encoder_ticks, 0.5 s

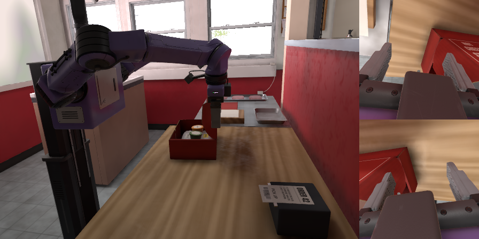R joints 122 33 56 79 -24 -89 60, 582 -164 1027, -1 21 -98, -1 -98 -21, 94. L joints 125 46 50 78 -24 -95 50, 579 299 1027, 0 -21 -98, 3 -98 21, 94. Torso joints 732. Base. Camera 603 -975 1264, -17 94 -29, 99 16 -6
3436,2418,2680,2946,1774,1040,2735,94,3471,2577,2622,2933,1770,968,2620,94,732,0,0,2048

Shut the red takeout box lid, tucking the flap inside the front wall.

3440,2349,2680,2944,1777,1081,2787,94,3468,2541,2642,2974,1754,1009,2690,94,732,0,0,2048
